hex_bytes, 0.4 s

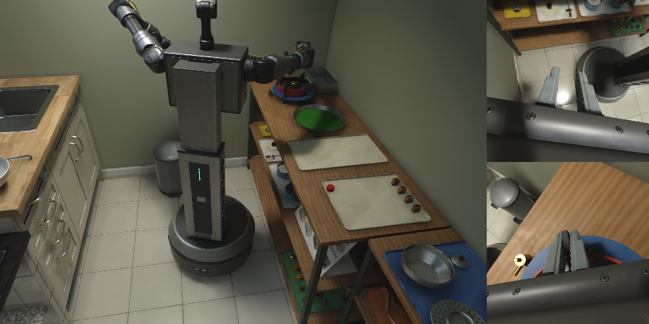R 260 943 2140, -53 77 37, 58 0 81, 9. L -321 865 1971, 63 77 -14, -22 1 -98, 24. Base. Camera 1061, 2 62 79, 100 -2 0

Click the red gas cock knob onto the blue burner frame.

8487FF7B3800800800C8D800800800800800800C8D800800800
